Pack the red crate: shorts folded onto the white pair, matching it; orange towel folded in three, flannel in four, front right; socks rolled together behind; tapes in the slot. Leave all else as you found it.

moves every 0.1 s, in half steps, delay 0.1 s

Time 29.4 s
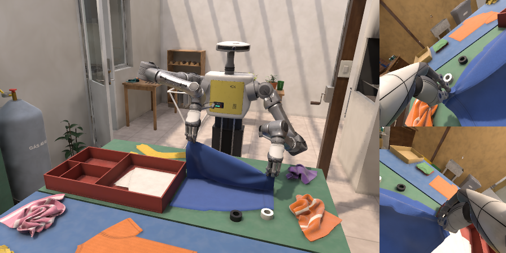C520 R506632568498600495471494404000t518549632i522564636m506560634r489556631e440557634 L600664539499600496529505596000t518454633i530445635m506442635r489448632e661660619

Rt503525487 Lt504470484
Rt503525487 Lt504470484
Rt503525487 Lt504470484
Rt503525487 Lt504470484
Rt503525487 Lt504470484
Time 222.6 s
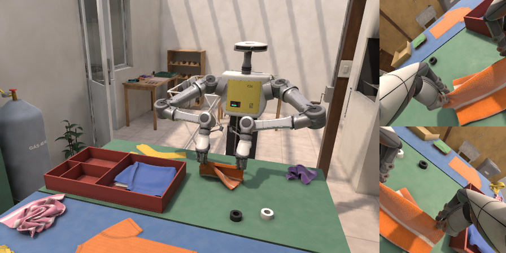C520 R523669582504599515471515406000t517538634i525551635m506552636r489551632e459617658 L568669567505599515529485595000t516463634i525448635m502448635r489450631e662601579

R508486529498498500500t504534484 L509486531498500500500t504465484
R511490530t504534484 L511490530t504465484
R511492530500500502500t504534484 L511494530t504465484
R509496531t504534484 L511496530t504465484
R509498531500500500500t504534484 L511496530t504465484e504496499
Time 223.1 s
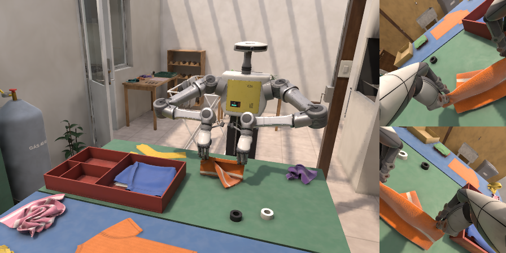C520 R525666589503599513471514405000t517539634i525551635m506552636r489551632e458617660 L570666575504599513529486595000t516463634i525448635m502448635r489450631e664601579

R511498530t504534484 L511496530t504465484
R510496528t504534484e497496503 L510498527t504465484
R507496525t504534484 L509500523t504465484
R506498519t504534484 L506498519t504465484
R504500511t504534484 L505498513t504465484
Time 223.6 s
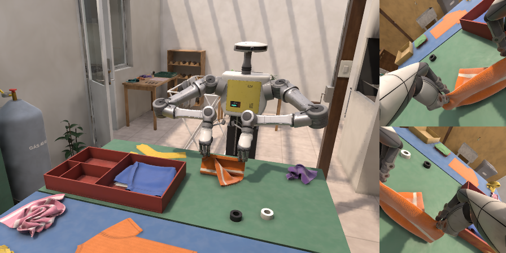C520 R527666596504599513471513405000t517539634i525551635m506552636r489551632e457618662 L572666582504599513529486595000t516463634i525448635m502448635r489450631e664601579

Rt504534484 Lt504465484
R501498504t504534484 L501500504t504465484
Rt504534484 Lt504465484
Rt504534484 Lt504465484
Rt504534484 L502498502t504465484
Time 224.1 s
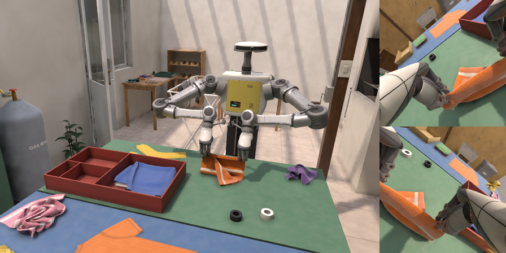C520 R527666597504599513471514405000t517539634i525551635m506552636r489551632e457618662 L572666583504599513529486595000t516463634i525448635m502448635r489450631e664601579

Rt504534484 Lt504465484
Rt504534484 Lt504465484
Rt504534484 Lt504465484
R500498498t504534484 L502498498t504465484
R499498494t504534484 L499498494t504465484
R498498490t504534484 L498498490t504465484
R497498484t504534484 L497500486t504465484
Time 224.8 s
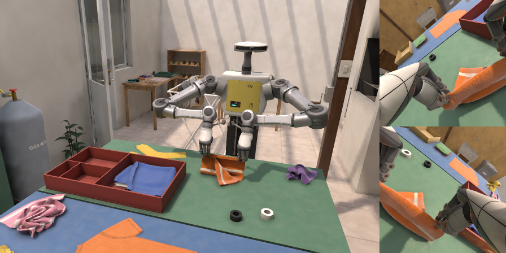C520 R527666596504599513471514405000t517539634i525551635m506552636r489551632e457618662 L572666582504599514529486595000t516463634i525448635m502448635r489450631e664601579

R496500480t504534484 L496500480498500500500t504465484
R493502479t504534484 L495500477t504465484
R493502477t504534484 L495500475t504465484
R493502477t504534484 L495502477t504465484
R493502477t504534484 L493502477t504465484
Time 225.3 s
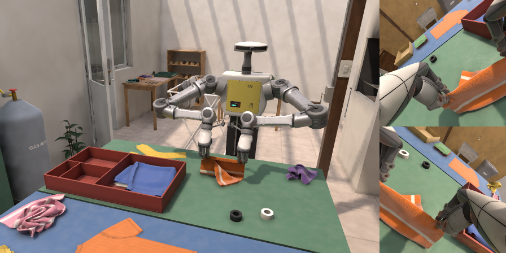C520 R525667589504599514471514405000t517539634i525551635m506552636r489551632e458617660 L570666575504599513529486595000t516463634i525448635m502448635r489450631e664601579

R493502479t504534484 L493502479t504465484
R493504479t504534484 L495504478500500500500t504465484e491494498
R493508479500500500500t504534484 L495508478t504465484
R493510477502500498500t504534484 L495510477t504465484
R493510479t504534484 L495512478502500500500t504465484
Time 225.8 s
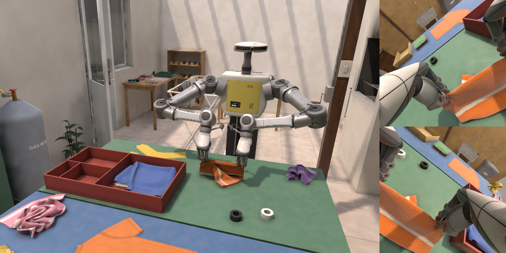C520 R523669583505599514471515405000t517539634i525551635m506552636r489551632e459618658 L568669569505599513529486595000t516463634i525448635m502448635r489450631e662601579

R493512479502500500500t504534484 L495514478t504465484
R493514479t504534484 L496514480502500500500t504465484
R494514481t504534484 L494516481t504465484
R494514483502500500500t504534484e508500490 L494516481502500500500t504465484
R496516482t504534484e510500488 L496514480t504465484
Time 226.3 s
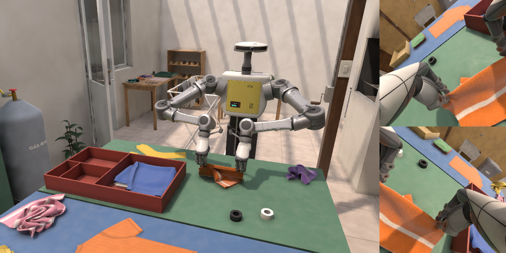C520 R521673577505598517471517406000t517539634i525551635m506552636r489551632e461619656 L566673563505599516529483594000t516463634i525448635m502448635r489450631e660603579

R496516480t504534484 L496514482t504465484
R494516483500500500500t504534484 L497516484500500500500t504465484
R495516485502500500500t504534484 L497518484502500500500t504465484
R495518485t504534484 L497518484t504465484
R497518484t504534484 L497518484t504465484
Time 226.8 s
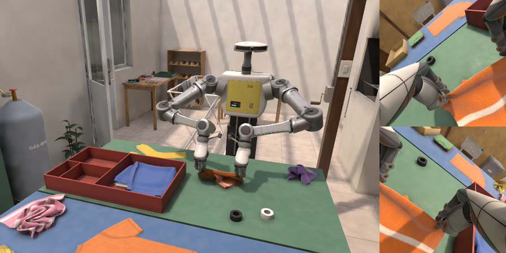C520 R520678572506598518471519406000t517538634i525551635m506552636r489551632e464620653 L565678558506598518529481594000t516463634i525448635m502448635r489450631e658605579

R495518487500500500500t504534484 L497518484500500500500t504465484
R495520487502500500500t504534484 L497520484502500500500t504465484
R497520484t504534484 L495520485t504465484
R497518484502500500500t504534484 L497520484502500500500t504465484
R495518487502500500500t504534484 L497518484502500500500t504465484
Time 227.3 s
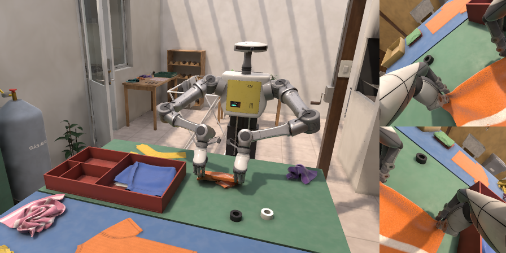C520 R518684567506598520471521407000t517538634i525551635m506552636r489551632e466622651 L564684553507598520529479593000t516463634i525448635m502448635r489450631e655608579

R495518487502500500500t504534484 L497518486502500500500t504465484e484504499
R496518489502500500500t504534484 L497516488502500500500t504465484
R497514488502500500500t504534484 L497514488502500500500t504465484
R498510492502500500500t504534484 L498510492502500500500t504465484
R499508496502500500500t504534484 L499508496502500500500t504465484
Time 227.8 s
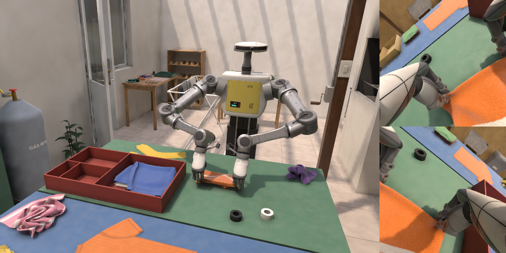C520 R517688564507597523471524407000t517538634i525551635m506552636r489551632e469624649 L563689550507597522529477593000t516463634i525448635m502448635r489450631e652609579

R500504498t504534484 Lt504465484
Rt504534484 Lt504465484
Rt504534484 Lt504465484
Rt504534484 L502498500t504465484
Rt504534485 Lt504465484
Rt503526489i496489495m500495496r500505500 Lt504465484
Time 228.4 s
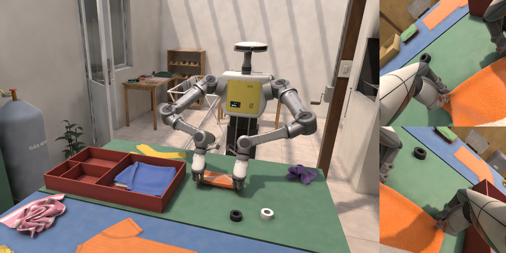C520 R517689563507597523471524407000t517538634i525551635m506552636r489551632e469624649 L562689549507597523529476593000t516463634i525448635m502448635r489450631e652610580

Rt500506496i500509501m500512500r500519502 Lt504465484
Rt498488500i502523501m500519500r500523502 Lt504465484
Rt497482501i500522501m499521500r500522500 Lt504465484
Rt497481502i499518499m500517500r500511498 Lt504465484i495519490
Rt499492500m500508499r500505498 Lt504465484
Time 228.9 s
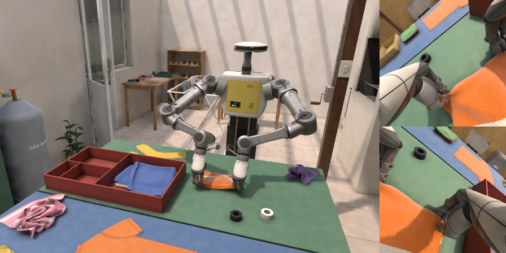C520 R517689563507597523471524407031t515527634i525574636m506573636r489577633e469624649 L562689549507597523529476593000t516463634i525448635m502448635r489450631e652610580

Ri500503499 Lt504465484
Rt500501500 Lt504465484
Lt504465484
Lt504466484
Lt504466484
Lt504466484
Lt504466484
Lt504466484
Lt504466484
L500496502t504466484
R500496502502500500500 L501494504t504466484
R500494500 L501490504t504466484
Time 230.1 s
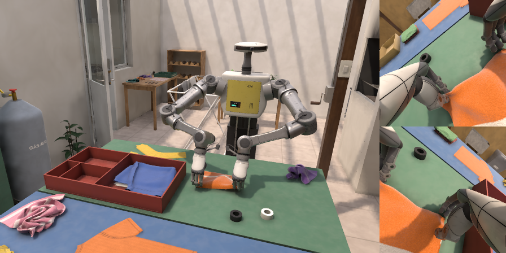C520 R517689564507597523471524407040t514523634i525579635m506578635r489579631e469624649 L562689549507597523529476593000t516463634i525447635m502448635r489450631e652609579

R500494498503500497500 L500486502t504466484
R500494500 L500482500t504466484
R500492498504500499500 L500482502t504466484
R500490498506500499500 L499480504t504466484
R502490498506500499500 L498480502t504466484
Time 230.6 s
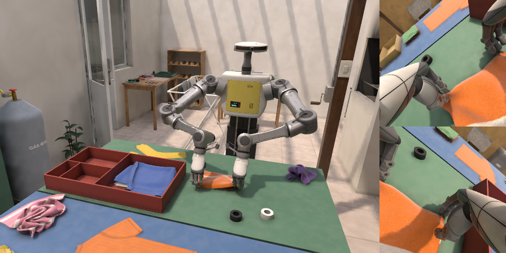C520 R517688563509596527472528408040t514523634i525579635m506578635r489579631e470622647 L562685550507597522529476593000t516463634i525447635m502448635r489450631e652607579

R502490498504500499500 L500480502502500500500t504466484
R500490498504500499500 L500482502t504466484
R500492498506500499500 L500482502t504466484
R500494498 L500484502t504466484
R500494500502500500500e504490491 L500486502t504466484
